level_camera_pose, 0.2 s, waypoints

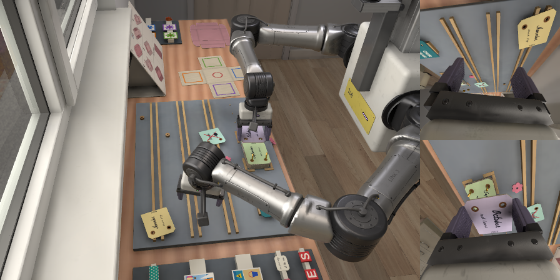R 158 759 883, 1 99 -11, -100 1 -2, 75. L -2 746 625, -4 96 29, -99 -8 13, 88. Base. Camera 894, 2 66 75, 100 -3 0
R540690471501599489400501498075 L499687406496596529401492513088 B500500500

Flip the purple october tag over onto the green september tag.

R545698470500600500401500487069 L500693399499600507400500494088
